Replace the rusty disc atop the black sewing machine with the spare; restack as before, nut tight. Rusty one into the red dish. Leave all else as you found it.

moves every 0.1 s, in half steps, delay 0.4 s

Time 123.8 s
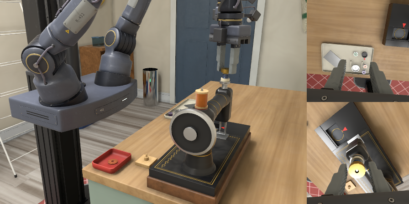C518 R555538442500600500569500427036e471473444 L568526506500600500451500413040e499453556

R494502501499382498500
R494502501500384500500
R494502501500384500500
R494502501502410499500
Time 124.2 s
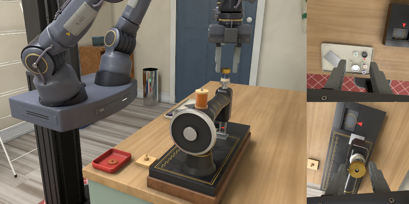C518 R555538442500600500600500509036e471475441 L568526506500600500451500413040e499453556

R492502502500456500500
R492502502
hold
hold
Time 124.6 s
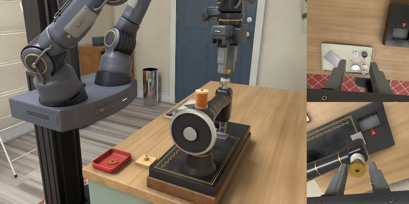C518 R555538442500600500558500582036e471477438 L568526506500600500451500413040e499453556

hold
hold
hold
hold
R490504503502500499496
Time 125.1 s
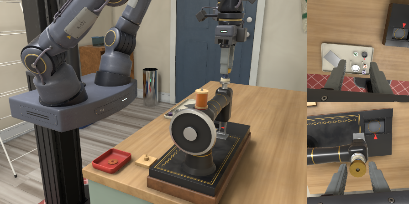C518 R555538442500600500549500587036e471477438 L568526506500600500451500413040e499453556

hold
hold
R494500501
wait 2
R492502502500500500483
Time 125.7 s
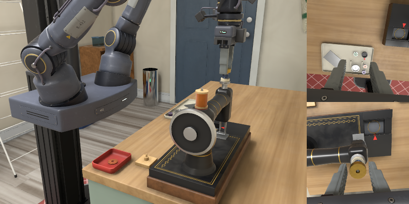C518 R555538442500600500549500587033e471476438 L568526506500600500451500413040e499453556

hold
hold
hold
R492502502500524500500
R492502502500570500500e539546512
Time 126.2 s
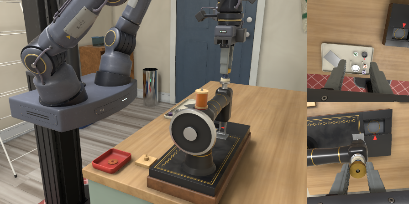C518 R555538442500600500549500587027e471476438 L568526506500600500451500413040e499453556

R492502502500602500500e541544515
R492502502498612501500e542540519
R492502502498616501500e541538522
R492502502500614500500
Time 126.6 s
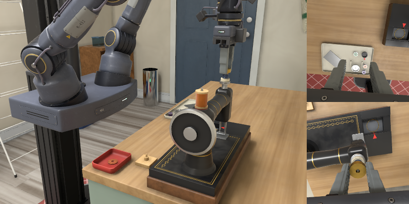C518 R555538442500600500569500572027e471476438 L568526506500600500451500413040e499453556

R492502502498612501500
R492502502498612501500
R492502502500612500500
R492502502500614500500
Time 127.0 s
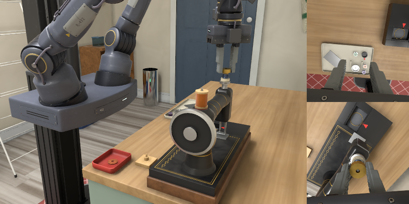C518 R555538442500600500600500494027e470474440 L568526506500600500451500413040e499453556

R492502502500612500500
R492502502498614501500
R492502502498614501500
R492502502500614500500
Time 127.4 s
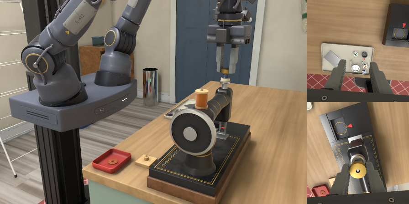C518 R555538442500600500561500421027e470473444 L568526506500600500451500413040e499453556

R492502502500614500500
R492502502500614500500
R492502502500598500500
R492502502500566500500
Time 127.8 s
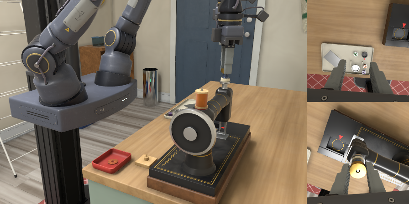C518 R555538442500600500479500402027e471472448 L568526506500600500451500413040e499453556

R492502502500542500500
R492502502498536501500
R492502502498536501500
R492502502500536500500
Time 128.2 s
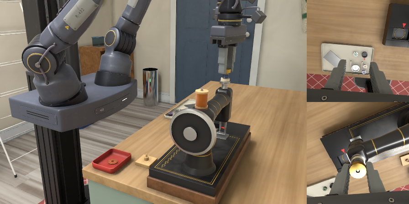C518 R555538442500600500421500438027e471471451 L568526506500600500451500413040e499453556

R492502502500530500500
R492502502499522498500
R493502500499516498500
R493502500500512500500
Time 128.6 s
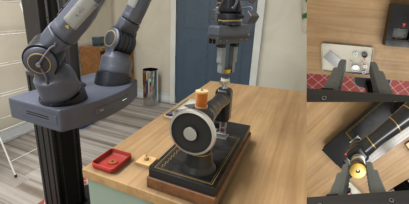C518 R555538442500600500408500462027e471471452 L568526506500600500451500413040e499453556

R492502502500496500500 L494502501
hold
hold
hold
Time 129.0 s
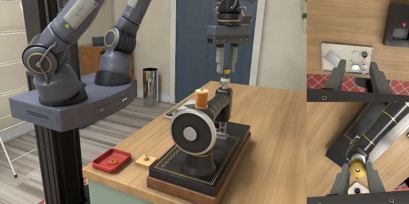C518 R555538442500600500404500474026e471470453 L568526506500600500451500413040e499453556

hold
R492502502499514498500
R492502502499528498500
R494502501500530500500
R493502500500522500524
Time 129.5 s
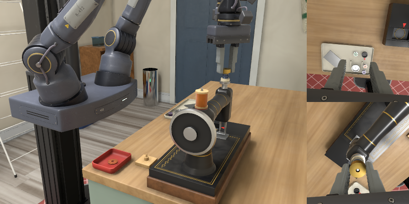C518 R555538442500600500404500471026e471470452 L567526506500600500451500413040e499453556

R493502500500514500500
hold
hold
hold
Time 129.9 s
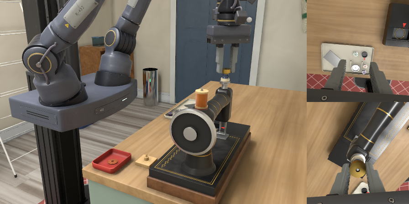C518 R555538442500600500401500488026e471470453 L567526506500600500451500413040e499453556

hold
R492498502
R492482502
R489466502500498500500
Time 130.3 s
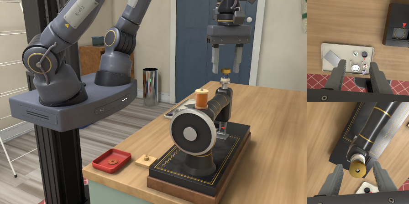C518 R555538442500600500400500491050e471470453 L567526506500600500451500413040e499453556

R484452500500492500500
R473442497499482498500
R447446492497460499500
R423454488498440501500
R418458483500432500500
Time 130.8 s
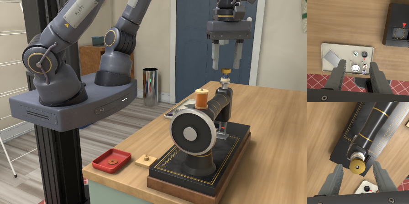C518 R554533442500600500401500490050e470469453 L567526506500600500451500413040e499453556

R425464484500436500500
R439474487498450501500
R459484494499468503500
R477492497501484502500
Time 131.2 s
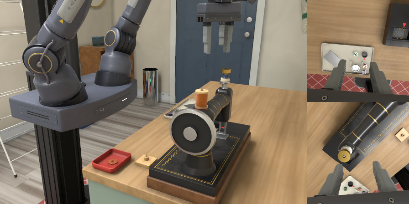C518 R543521440501600500410501457050e456459450 L567526506500600500451500413040e499453556

R491498501500496500500
R494502501
R495502503
hold
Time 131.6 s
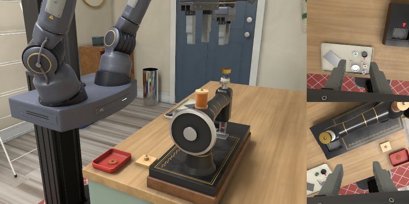C518 R532516437501600500429500429050e447455447 L567526506500600500451500413040e499453556

hold
hold
hold
hold
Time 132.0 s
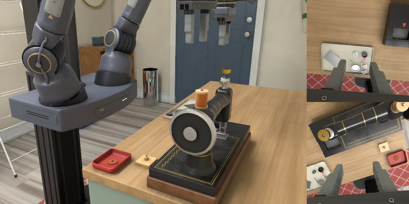C518 R532516437501600500430500429050e447454447 L567526506500600500451500413040e499453556

hold
hold
hold
hold
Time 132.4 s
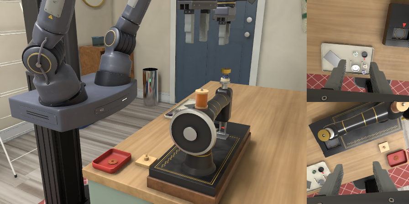C518 R532516437501600500430500429050e447454447 L567526506500600500451500413040e499453556

hold
hold
hold
hold
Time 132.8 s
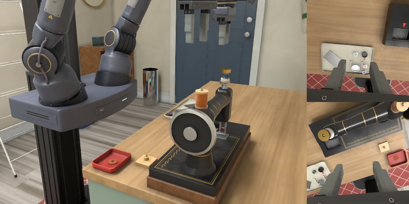C518 R532516437501600500430500429050e447454447 L567526506500600500451500413040e499453556

done
